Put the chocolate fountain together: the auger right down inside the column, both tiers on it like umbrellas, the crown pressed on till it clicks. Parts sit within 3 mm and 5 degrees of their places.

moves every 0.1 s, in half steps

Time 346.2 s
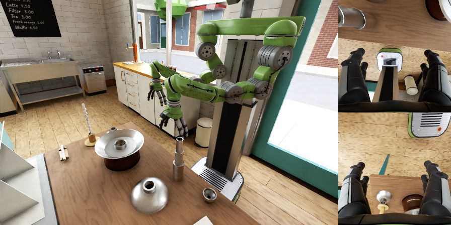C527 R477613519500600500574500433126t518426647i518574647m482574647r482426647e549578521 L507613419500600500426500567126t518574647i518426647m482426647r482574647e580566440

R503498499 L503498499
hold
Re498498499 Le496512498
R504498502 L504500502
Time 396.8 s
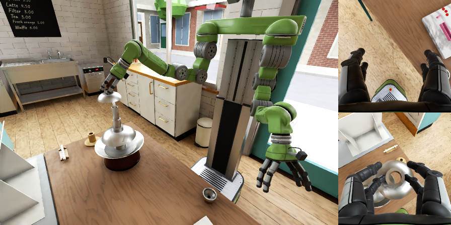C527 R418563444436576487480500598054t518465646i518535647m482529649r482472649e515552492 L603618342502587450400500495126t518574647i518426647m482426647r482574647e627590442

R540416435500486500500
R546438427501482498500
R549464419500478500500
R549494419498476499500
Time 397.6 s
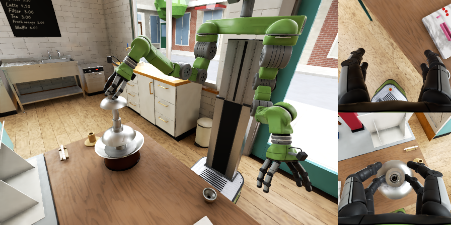C527 R433561417442577473457499590054t518465646i518535647m482529649r482472649e519548482 L603618342502587450400500495126t518574647i518426647m482426647r482574647e627590442

R505552498
R501530503
hold
hold
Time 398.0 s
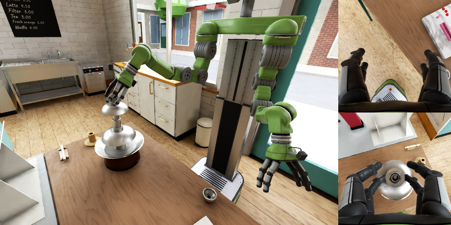C527 R434568416442577472457500590054t518465646i518535647m482529649r482472649e520553483 L603618342502587450400500495126t518574647i518426647m482426647r482574647e627590442

hold
hold
hold
R502496505
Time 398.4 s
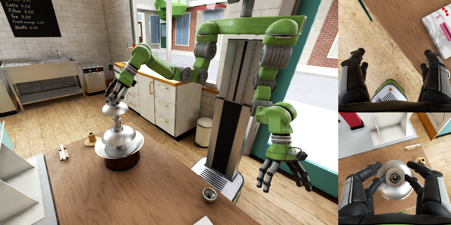C527 R434568416442577472457500590054t518465646i518535647m482529649r482472649e520553483 L603618342502587450400500495126t518574647i518426647m482426647r482574647e627590442

hold
hold
hold
R502506501
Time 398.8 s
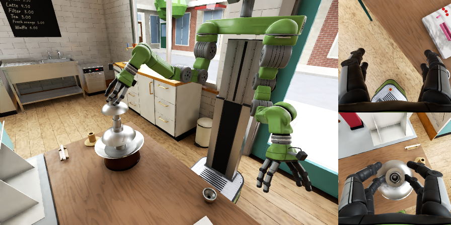C527 R434568417442577472457500590054t518465646i518535647m482529649r482472649e520553483 L603618342502587450400500495126t518574647i518426647m482426647r482574647e627590442

R502516501
R502522501
R502524501
R502526501
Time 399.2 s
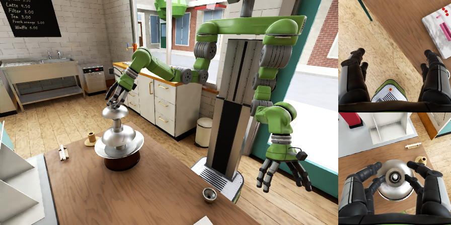C527 R434573416442577472457500590054t518465646i518535647m482529649r482472649e520555484 L603618342502587450400500495126t518574647i518426647m482426647r482574647e627590442

R501532503
R503540504
R503544504
R502544501
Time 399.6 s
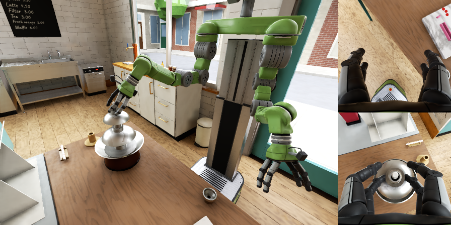C527 R434582416442577472457500590054t518465646i518535647m482529649r482472649e522560485 L603618342502587450400500495126t518574647i518426647m482426647r482574647e627590442

R501538503
R501528503
R503520504
hold
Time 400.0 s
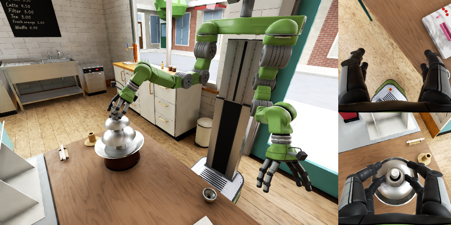C527 R433587416442577472457500590054t518465646i518535647m482529649r482472649e522563486 L603618342502587450400500495126t518574647i518426647m482426647r482574647e627590442

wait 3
Rm500493499r500507499
R501498503m500499500r500501500
Rt500499500i500501500m500501500r500499500
Rt500498500i500502500m500502500r500498500
Rt500497500i500503500m500502500r500498500
Rt500496500i500504500m500503499r500497499
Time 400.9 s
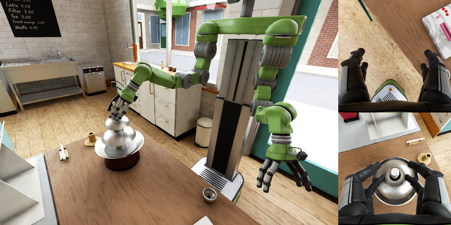C527 R434588417442577472457500590058t518463646i518537647m482532649r482470649e522563486 L603618342502587450400500495126t518574647i518426647m482426647r482574647e627590442

Rt500492500i500509500m500510498r500490498
Rt500487500i500513500m500517498r500483498
Rt500491500i500509500m500513498r500486498
Rt500497500i500503500
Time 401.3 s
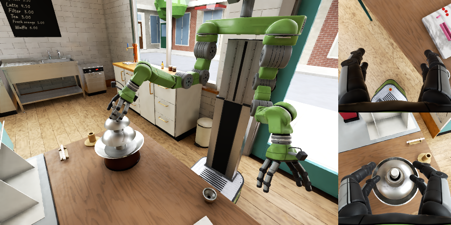C527 R434587417442577472457500590081t518451647i518548647m482546647r482455647e522563486 L603618342502587450400500495126t518574647i518426647m482426647r482574647e627590442

R505494503t500502500i500498500m500502499
R514480507r500499500
R524462514m500499500
R532444517t500501500r500501500
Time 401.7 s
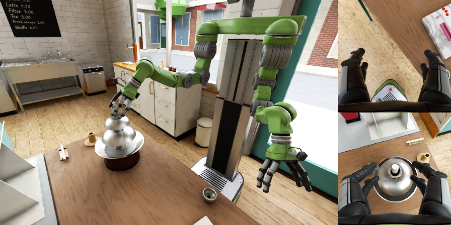C527 R437582418442576472456500590077t518453647i518546647m482547647r482453647e524563486 L603618342502587450400500495126t518574647i518426647m482426647r482574647e627590442

R534432518r500501500
R526426515
R520430509
R513442506
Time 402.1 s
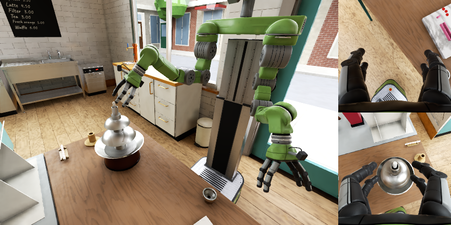C527 R442568420442576472456500590076t518454647i518546647m482546647r482454647e525558487 L603618342502587450400500495126t518574647i518426647m482426647r482574647e627590442

R507460503
R503478504
hold
hold
hold
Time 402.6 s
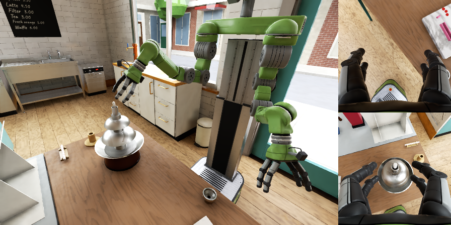C527 R442565421442577472456500590076t518454647i518546647m482546647r482454647e525555486 L603618342502587450400500495126t518574647i518426647m482426647r482574647e627590442

B500506500
B499517500
B499529500
B499532500
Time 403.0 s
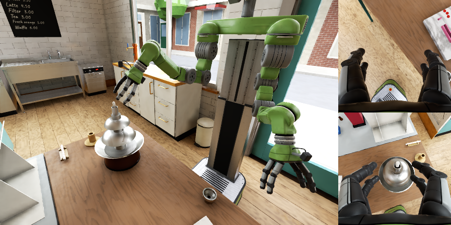C527 R445565418443577472457500590076t518454647i518546647m482546647r482454647e530555482 L606617339503586450400501495126t518574647i518426647m482426647r482574647e632590438

R515494492 B500526500
hold
hold
hold
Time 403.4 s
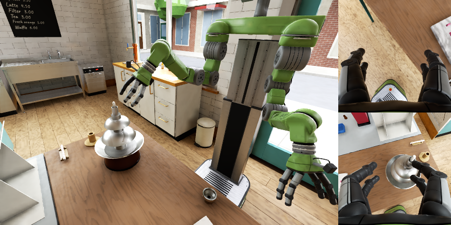C527 R454564410441576473456499590076t518454647i518546647m482546647r482454647e535555478 L614619332502587451400499495126t518574647i518426647m482426647r482574647e637590433

hold
hold
hold
hold
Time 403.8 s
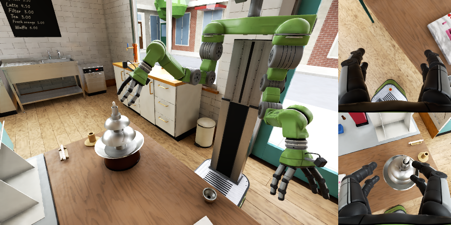C527 R451565413442577472457500590076t518454647i518546647m482546647r482454647e534555478 L611618335503586450400500495126t518574647i518426647m482426647r482574647e636590433

hold
hold
hold
R515516496501496498500t500499500i500502500m500502500r500499500
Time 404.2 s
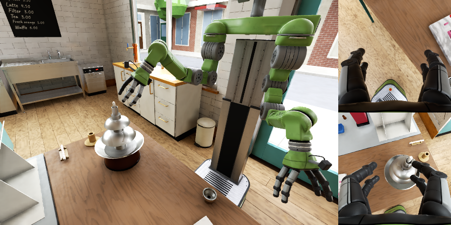C527 R452565412442577472457500590076t518454647i518546647m482546647r482454647e535555478 L613618334502587450400500495126t518574647i518426647m482426647r482574647e637590433

R543532480502490496500t500494500i500506500m500506500r500494500
R567548465502484496500
R580554458502482496500
R582562457503480495500
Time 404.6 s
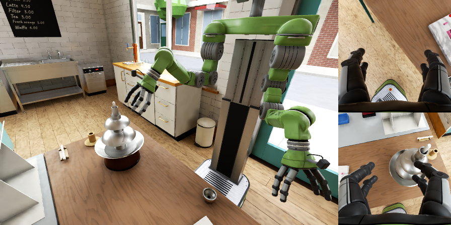C527 R464574406447578468448500585087t518448647i518551647m482551647r482449647e540560479 L612618334502587450400500495126t518574647i518426647m482426647r482574647e636590433

R580562458503480493500
R580564458503480493500
R580564458504480495500
R582566457504478495500
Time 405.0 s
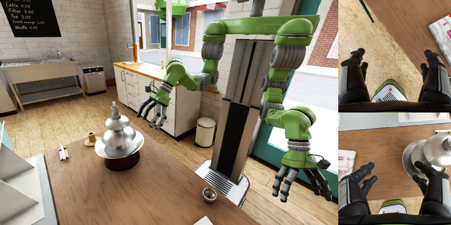C527 R480587396455581464436499577087t518448647i518552647m482552647r482448647e547566479 L612618334502587450400500495126t518574647i518426647m482426647r482574647e636590433

R582562457503478495500
R582562457503480493500
R582562457504480495500
R582564457504480495500
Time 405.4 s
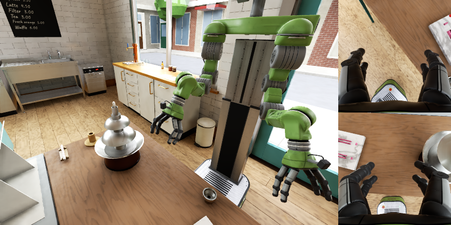C527 R498601386463584460426499567088t518448647i518552647m482552647r482448647e552571478 L612618334502587450400500495126t518574647i518426647m482426647r482574647e636590433

R580564456504480495500
R580560456504480495500
R580560458504478495500
R581562459504478495500
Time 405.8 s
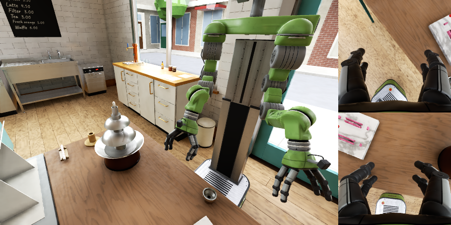C527 R515614376472587459417499555088t518448647i518552647m482552647r482448647e556574474 L612618334502587450400500495126t518574647i518426647m482426647r482574647e636590433

R580562458504480495500
R582562457504480495500
R580562456504480497500
R580560458504480497500
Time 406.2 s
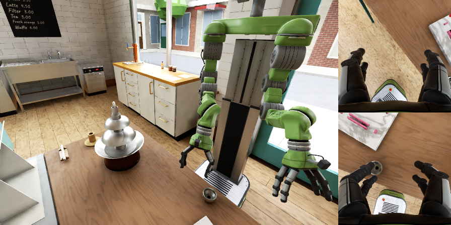C527 R532628367480589459410499543088t518448647i518552647m482552647r482448647e559575468 L612618334502587450400500495126t518574647i518426647m482426647r482574647e636590433

R576558461504480497500
R562546467502484496500
R543532478502488496500
R520514490
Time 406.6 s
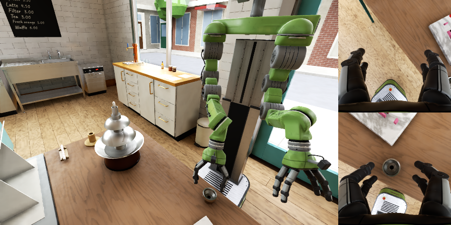C527 R545638359486591460405500533088t518448647i518552647m482552647r482448647e562575461 L612618334502587450400500495126t518574647i518426647m482426647r482574647e636590433

hold
hold
hold
hold
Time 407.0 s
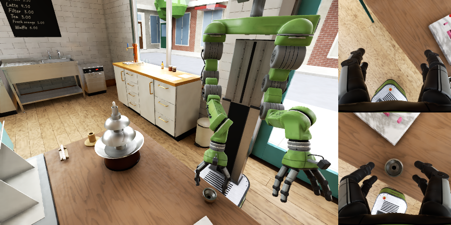C527 R546639359487591460405500532088t518448647i518552647m482552647r482448647e563575461 L612618334502587450400500495126t518574647i518426647m482426647r482574647e636590433

hold
hold
R499500502
hold
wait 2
